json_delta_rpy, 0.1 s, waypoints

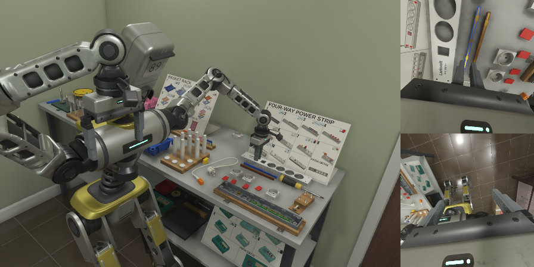R 282 -192 471, 0 0 -100, 0 -100 0, 110. L 238 611 69, 1 -1 -100, 1 -100 1, 13. Base. Camera 775 -522 793, -55 70 -45, 77 64 5

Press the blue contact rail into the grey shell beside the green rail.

{"right": {"position": {"x": 0.2, "y": 0.0, "z": -0.6}}, "left": {"position": {"x": -2.3, "y": 2.4, "z": -1.3}, "rotation": {"roll": 0.1, "pitch": 0.2, "yaw": 0.0}}, "base": {"forward": -0.4, "left": 0.0, "turn_left": 0.0}}
